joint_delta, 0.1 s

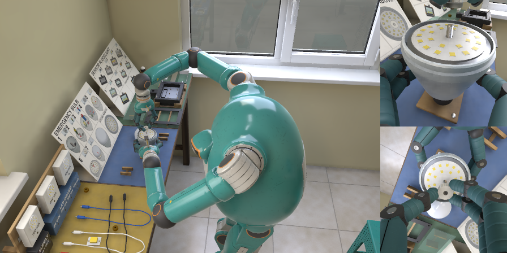R joints 76 67 -62 107 -91 89 -157, 446 -236 172, 1 1 -100, 83 55 2, 13, tips 0 -15 144, 12 16 146, -12 14 146. L joints 53 15 -65 82 -140 12 -83, 450 -231 84, 33 -91 -26, -94 -34 0, 70, tips 0 47 145, 12 -42 147, -12 -38 146. Torso joints 483. Base. Camera 25 1084 1244, 13 -77 -62, -99 -15 -2

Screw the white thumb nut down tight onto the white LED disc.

R501497498498499503484487t500507497i500494498m500495498 L500500500501500501500486t500483498i500517498m500512498
